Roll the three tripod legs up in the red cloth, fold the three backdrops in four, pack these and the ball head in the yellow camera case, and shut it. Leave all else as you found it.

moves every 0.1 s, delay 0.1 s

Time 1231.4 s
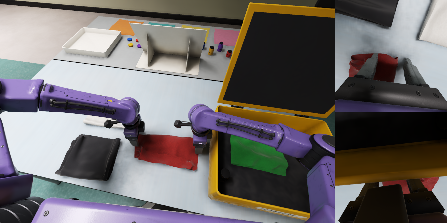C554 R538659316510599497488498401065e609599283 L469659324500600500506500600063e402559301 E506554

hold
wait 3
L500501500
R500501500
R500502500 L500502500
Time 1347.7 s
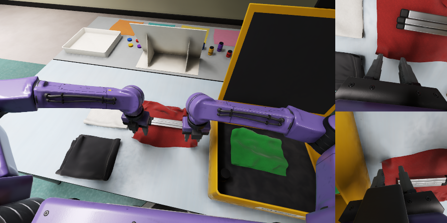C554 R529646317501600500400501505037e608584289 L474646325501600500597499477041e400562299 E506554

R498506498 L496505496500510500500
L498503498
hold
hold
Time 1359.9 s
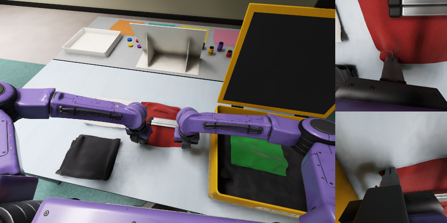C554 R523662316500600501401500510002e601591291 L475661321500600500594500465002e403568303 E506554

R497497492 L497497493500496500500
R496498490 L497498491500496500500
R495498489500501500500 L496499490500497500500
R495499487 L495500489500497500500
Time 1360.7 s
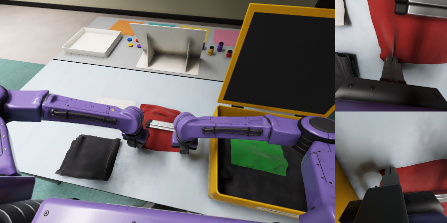C554 R520661309500600500401500511002e600590292 L473660315500600500596500472002e400567300 E506554

R492499481500501500500 L493499483499497501500
R493500482 L493500484499497500500
R493500483500501500500 L494500485500497500500
R495500487500501500500 L495500488500497500500
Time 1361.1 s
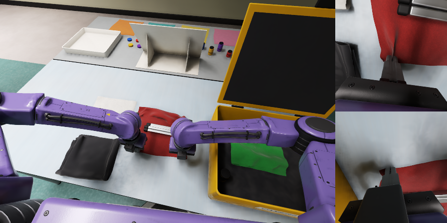C554 R518661303500600499401500512002e599590292 L471660310500600500597500475002e397566298 E506554

R496500490 L496500491
R498500494
L499500498
hold
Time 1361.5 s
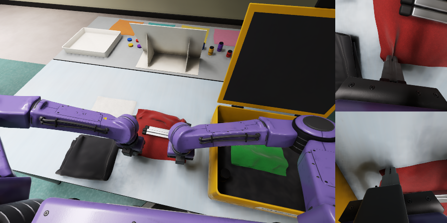C554 R516661299500600499401500513002e598590293 L469660307500600500598500478002e395566297 E506554

hold
R500498500 L500499500
R500496501500501500500 L500498501
R501493503 L501495503e496501498
R501490504500502500500 L501492505e497499498
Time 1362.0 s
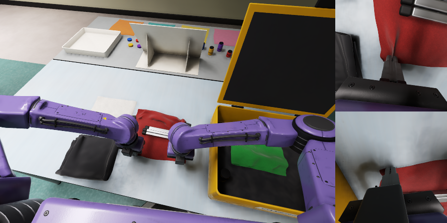C554 R516660299500600499401500514002e598590293 L469660306500600499598500478002e395566297 E506554

R502488506499502500500 L501488506498500500500
R502486506497502501500 L501486507496500500500
R502486508495501501500e502494500 L502484509495500500500
R502486508494501501500e501496500 L503483509494500500500
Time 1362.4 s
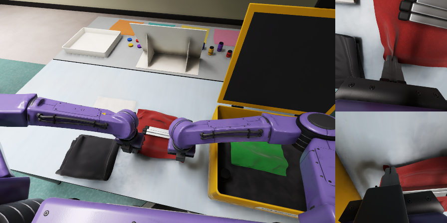C554 R517656301500600498401500516002e599587293 L469656309500600497598500478002e395565296 E506554

R502487509494501501500 L503483510494500501500
R502488509494501501500 L502484510494500501500
R502489509494501501500 L502486511494500501500
R502490509494501501500 L502487512494500501500
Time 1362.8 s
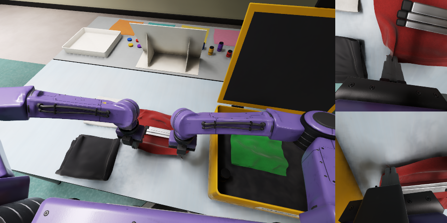C554 R517652304499600491401500517002e600586293 L470650312499600491598499478002e396563297 E506554

R502491510493501500500 L502488513494500501500
R502492512493501500500 L503489513493500501500
R502492513493501500500 L503489514493499500500
R503492513493500501500 L503490515493500500500
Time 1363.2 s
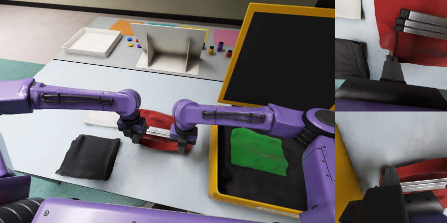C554 R518649307498599484402501518002e599584294 L471647315498599484598498478002e398561298 E506554

R503492513493500501500 L503490516493500500500
R503493513493500501500 L503491516493500501500
R502494513493501501500 L504493517493500501500
R502495514493501501500e495503502 L504494517493500501500
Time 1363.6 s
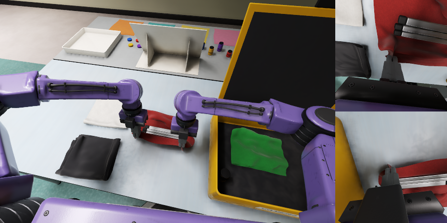C554 R519646312497597475402502518002e598583294 L472643321498597475598497478002e402560301 E506554

R502497513492501501500 L503496517492500501500
R503498513492501501500 L503497516492500501500
R503500513491501501500 L503500516491500501500
R503501513491501501500 L504501516491500501500
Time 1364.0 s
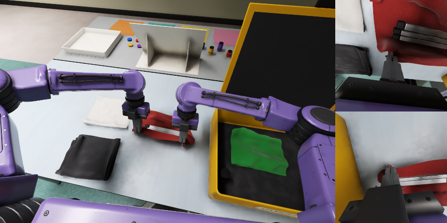C554 R519645315496595468402502518002e596583295 L473642326496595468598496478002e407560304 E506554

R503502513490501501500 L504503516490500501500
R502502512490501501500 L504504516490500501500
R503503512490501501500 L503506516490500501500
R502504511490501501500 L502507515490500501500
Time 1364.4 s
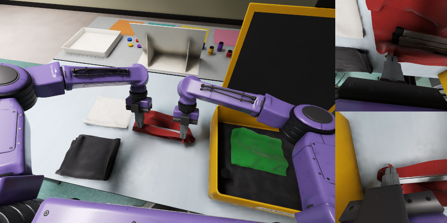C554 R520646320494590456402503519002e592584297 L474643332495590456598495479002e414562308 E506554

R502505511490501500500 L502507514490500501500
R502505510490500500500 L503508513490500501500
R502506509490501500500 L503510512491500501500
R502507508490501501500 L503512511491501501500
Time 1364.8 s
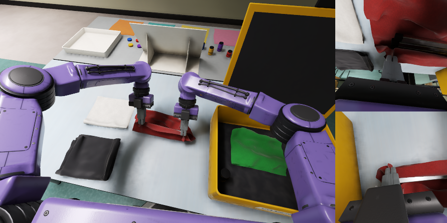C554 R521647324494584446402505520002e587585298 L475645336494584446598494479002e422566311 E506554

R502509508490501501500 L502513510490501501500
R502509508490501501500 L502514510490501501500
R501510506491500500500 L501514508491500501500
R500509505492500501500 L501513506492500501500
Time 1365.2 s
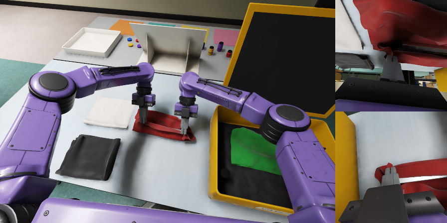C554 R522650326492577437402506520002e581587300 L476650340493577437598492479002e431572314 E506554

R500507503494500501500 L501510504494500500500
R500505502496500500500 L500506502496500500500
R501503501498500500500 L500503501
hold
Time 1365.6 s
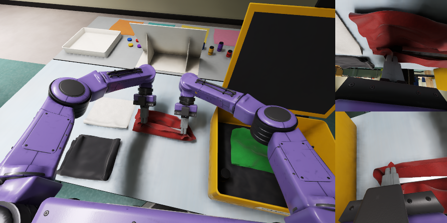C554 R522652327492573432402507519002e575589300 L476652341492573432598491480002e438578315 E506554

hold
hold
R502500500499500500510 L499500501499500500510
R503500500499500500516 L497500501499500500514
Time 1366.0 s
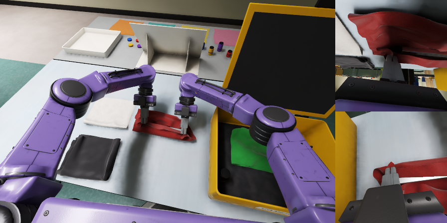C554 R522653328492572431402507519004e574590300 L476653341492573432598491480002e439578315 E506554

R505500500 L496500501
R506500500500500500510 L495500501500500500509
R507500500 L495499501
R507500500500500500510 L495499501500500500508
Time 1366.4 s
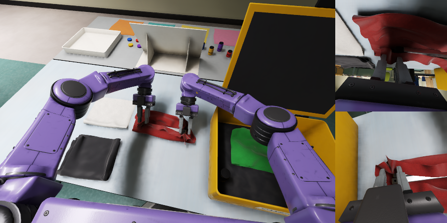C554 R524653327492572431402507519028e575590300 L475653342492572431598491480025e439578315 E506554

R507500500 L495499501
R507500500500500500508 L494500502500500500507
R506500500 L495500502
R505500500 L495499501
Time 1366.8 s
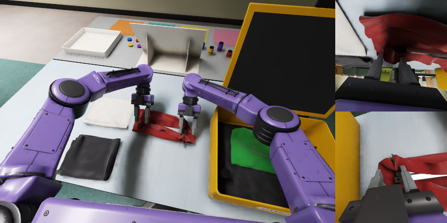C554 R526653328492572431402507519046e577589300 L473653342492572431598491480040e438578315 E506554

hold
R502499500
hold
hold
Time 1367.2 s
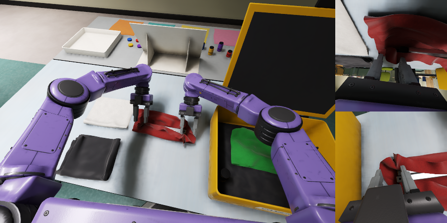C554 R527653328492572431402507519046e578589300 L472653342492572431598491480040e437578315 E506554

L500500500
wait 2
R500498501501500500500 L500498502501500500500
R501496503503500500504 L500495504502500500505
R501491507505500499500 L501491507505500500500
R501486509507500499504e507494500 L501487508507500500505
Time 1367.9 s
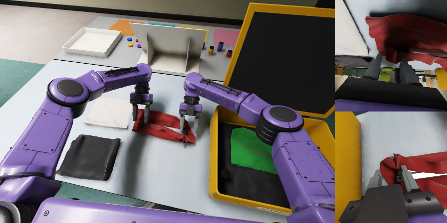C554 R527652328492573432402507519050e578589300 L472652343492573432598491480045e437578315 E506554

R500483508510500499500e513491499 L501484507510500499500e482483498
R498482505513500499503 L501483504512500499504
R496484499515500498500 L501484497515500498500
R494485493516500498500 L502485491516500498503
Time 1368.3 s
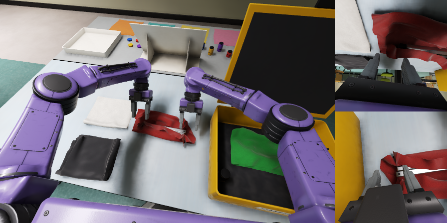C554 R527647330493580441402506520057e582586299 L472647345493580440598493479054e432573314 E506554

R493488487515500498500 L502487484516500498500
R492490484514500499503 L502490481514500498500
R493494485511500499500 L502493482511500498500
R495496488507500499500 L501496486507500499500
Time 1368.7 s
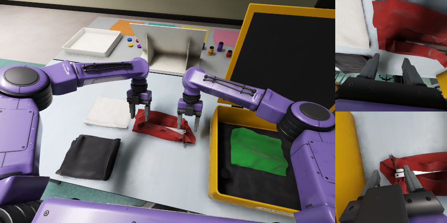C554 R525644327495589456402505521060e590582298 L473643340495589455597495478057e421565311 E506554

L501498492
R499499497501500500500 L500499496501500500500
hold
hold
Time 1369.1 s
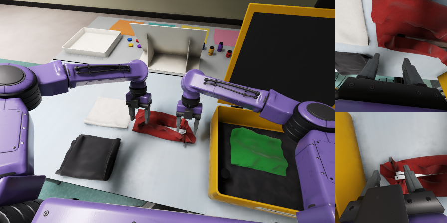C554 R524643324495591460402504521060e593581297 L473643338495591460597495477057e416562309 E506554

hold
R498501497 L500501498
R495501494501500500496 L501502495500500500497
R490503487 L502504490501500500500
R486504481501499500497e499505500 L503505485
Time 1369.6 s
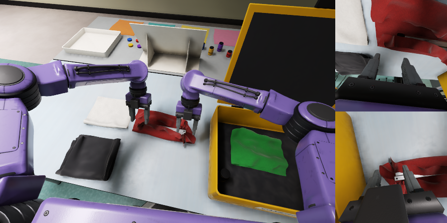C554 R523643323495592460402504521056e593581297 L473643337495591459597495477054e416562309 E506554

R483506477501499500500e498507500 L504506481502499500500
R482507475502499500497 L504508479502499500496
R484508477 L504509480502499500500
R487510480502499500500 L503510482502499500500
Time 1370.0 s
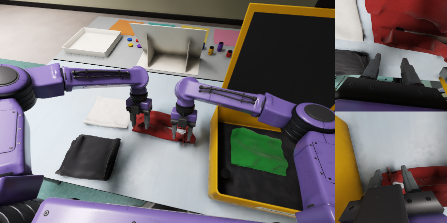C554 R518645316496592462402504520050e593583297 L474645331495592461597496478050e414562308 E506554

R491513484 L501512485
R493516487 L500513487e495508499
R495518489 L500515488
R496518490 L500515489
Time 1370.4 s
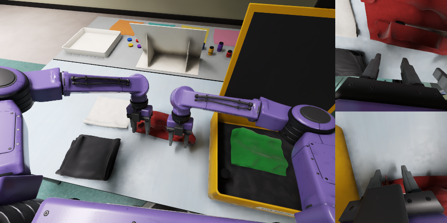C554 R514649311496593463402504520050e592584297 L475649326496593463598496479050e412563307 E506554

R497516493 L500513492
R498513495 L500510495
R500508499 L500507498
R501504502e500505499 L500505501
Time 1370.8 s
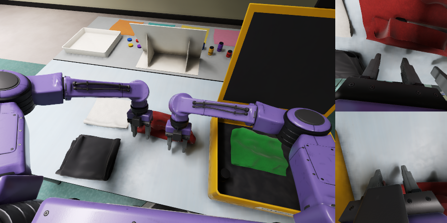C554 R513654309496593463402504520050e591587297 L475653323496593463598496479050e411565307 E506554

R502501507e500505499 L501503503
R503501510 L501502506
R505500513 L501502508
R505500515 L501501510
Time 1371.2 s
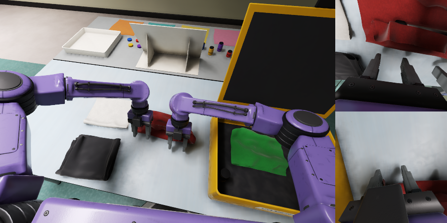C554 R514655311496593463402504520050e591589296 L475654324496593463598496479050e412566307 E506554

R506500516 L502501510
R506500516 L502500511
R506500516 L502501511
R506500515 L501500511
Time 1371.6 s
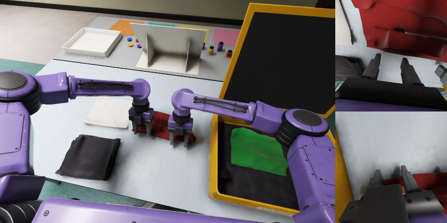C554 R516655316496593463402504520050e591588297 L475655328496593463598496479050e414567308 E506554

R505500514 L501500510
R505500513500500500503 L501500511
R505500512 L500500511
R506500512 L500500513
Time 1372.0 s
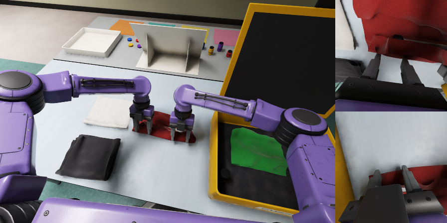C554 R518655321496593463402504520053e590588297 L476655331496593463598496479050e415567309 E506554

R506500512 L500500513
R507500512 L500500513
R506500512e498503500 L500500513
R506500512500500500503 L499500513500500500503
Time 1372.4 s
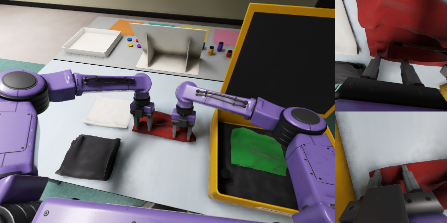C554 R520655324496593462402504520053e589588297 L476655335496593463598496479050e418568310 E506554

R506500512 L500500513
R506500513 L500500513
R505500514 L500500514
R505500515 L500501515
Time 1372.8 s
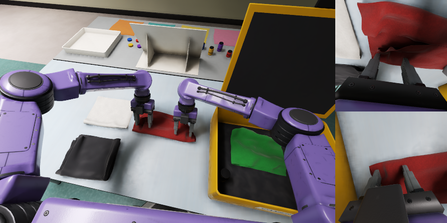C554 R522655329496593462402504520056e588588297 L476655340496593462598496479053e420568311 E506554

R505500515 L500501515
R505500514501500500503 L500501514
R505500513 L500500513e506506502
R504500512 L500500512501500500497
